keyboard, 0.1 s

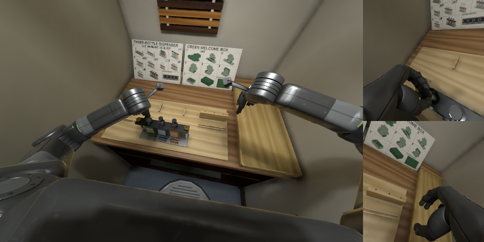R 263 418 365, 0 100 1, 45 -1 89, 40, tips 14 19 124, 24 74 125, 6 74 125, -10 40 66, -21 39 59. L -175 477 372, 14 99 7, 69 -5 -73, 16, tips 15 -30 124, 24 -61 125, 6 -60 125, -10 -43 56, -22 -41 51. Base. Camera 690, 0 82 57, 100 0 0

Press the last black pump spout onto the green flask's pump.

L> a1 f2 x15
